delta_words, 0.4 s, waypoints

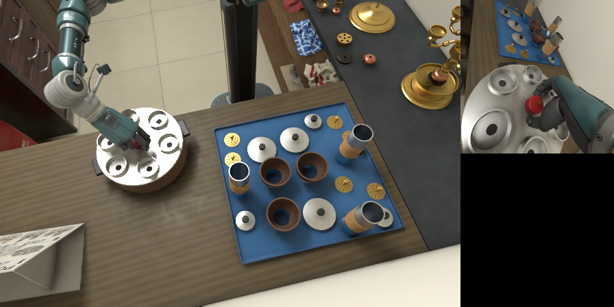R -310 699 378, 0 100 1, 89 0 -45, 48, tips 15 15 124, 24 78 125, 6 78 125, -10 41 59, -21 40 54. Base. Camera 811, -5 90 43, 100 5 0

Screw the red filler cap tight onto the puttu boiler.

R right 1 near 2 ccw 51t500500500i500501500m500500500r500500504l500500503 B500500500
